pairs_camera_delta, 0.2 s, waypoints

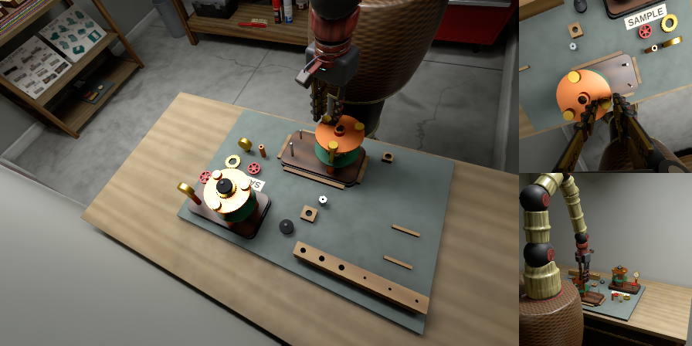R 167 -145 612, 19 49 85, -72 -52 45, 30. Base. Camera 668, -19 -49 -85

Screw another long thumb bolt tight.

position x=+0 y=+0 z=+0 rotation rx=+4.7 ry=+12.5 rz=+22.1 grip=-15 | base forward=+0 left=+1 turn_left=+0.0
